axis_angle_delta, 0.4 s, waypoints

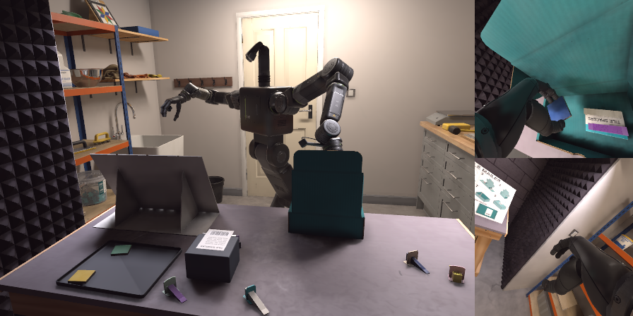R 425 -297 1204, 41 11 -91, 87 24 42, 57, tips 15 10 124, 24 83 126, 7 83 125, -10 40 67, -21 39 59. L 226 762 1017, 0 1 -100, -27 -96 -1, 45, tips 15 -14 124, 24 -74 126, 7 -74 126, -10 -43 56, -22 -41 51. Base. Camera 1015 1490 1414, -48 -84 -24, -86 50 -4

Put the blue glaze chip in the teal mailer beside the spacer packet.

right position: -0.1 -0.1 0.0; gripper: 5.8; thumb: 0.0 0.0 0.0; index: 0.0 0.0 0.0; middle: 0.0 0.0 0.0; ring: 0.0 0.0 0.0; little: 0.0 0.0 -0.1
left position: -0.1 -0.1 -4.1; rotation: 0.78 -0.51 0.36 0.1; gripper: 3.0; thumb: 0.1 -1.6 -0.2; index: -0.1 0.8 -0.1; middle: -0.1 0.7 -0.2; ring: 0.0 0.0 0.0; little: 0.1 0.1 0.0
base: 0.0 0.0 0.0
